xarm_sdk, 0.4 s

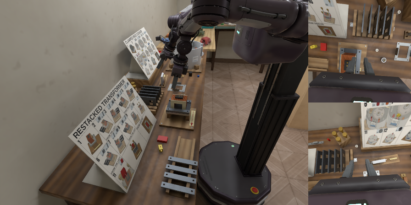R 501 -274 192, 48 -13 -87, -27 -96 0, 35. L 431 -17 187, 20 -5 -98, -26 -96 0, 24. Base. Camera 514 775 629, 3 -82 -57, -100 0 -6
right.set_servo_cartesian([500.8, -273.6, 192.0, -179.8, -30.0, -15.9])
right.set_gripper_position(269)
left.set_servo_cartesian([430.6, -17.1, 186.6, -179.9, -11.7, -15.3])
left.set_gripper_position(189)
base.move(0.0, 0.0, 0.0)

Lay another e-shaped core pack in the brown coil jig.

right.set_servo_cartesian([500.2, -273.2, 192.7, -179.9, -30.0, -15.8])
left.set_servo_cartesian([526.1, -46.5, 165.8, -180.1, -23.4, -15.6])
base.move(0.1, 0.1, 0.0)
